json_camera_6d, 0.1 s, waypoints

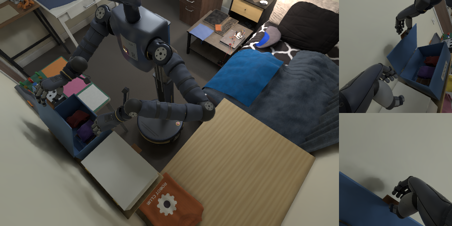R -548 -46 814, -46 80 39, -48 15 -87, 23, tips 15 28 124, 21 66 125, 4 66 125, -12 66 121, -28 68 109. L -296 65 836, -28 48 83, 94 -6 34, 50, tips 15 -14 124, 21 -79 126, 4 -79 125, -12 -80 121, -27 -82 109. Base. Camera 1310, -3 -44 -90
{"right": {"position": [-0.548, -0.046, 0.814], "rotation": [0.746, 0.588, -0.312, -0.477, 0.146, -0.867], "gripper": 0.023, "thumb": [0.015, 0.028, 0.124], "index": [0.021, 0.066, 0.125], "middle": [0.004, 0.066, 0.125], "ring": [-0.012, 0.066, 0.121], "little": [-0.028, 0.068, 0.109]}, "left": {"position": [-0.296, 0.065, 0.836], "rotation": [-0.213, -0.877, 0.431, 0.937, -0.059, 0.343], "gripper": 0.050, "thumb": [0.015, -0.014, 0.124], "index": [0.021, -0.079, 0.126], "middle": [0.004, -0.079, 0.125], "ring": [-0.012, -0.080, 0.121], "little": [-0.027, -0.082, 0.109]}, "base": [0.000, 0.000, 0.000]}

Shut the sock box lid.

{"right": {"position": [-0.521, -0.061, 0.848], "rotation": [0.746, 0.587, -0.314, -0.438, 0.078, -0.895], "gripper": 0.022, "thumb": [0.015, 0.028, 0.124], "index": [0.021, 0.065, 0.125], "middle": [0.004, 0.066, 0.125], "ring": [-0.012, 0.066, 0.121], "little": [-0.028, 0.068, 0.109]}, "left": {"position": [-0.296, 0.064, 0.837], "rotation": [-0.213, -0.877, 0.431, 0.937, -0.059, 0.343], "gripper": 0.050, "thumb": [0.015, -0.014, 0.124], "index": [0.021, -0.079, 0.125], "middle": [0.004, -0.079, 0.125], "ring": [-0.012, -0.080, 0.121], "little": [-0.027, -0.082, 0.109]}, "base": [0.001, 0.000, 0.000]}
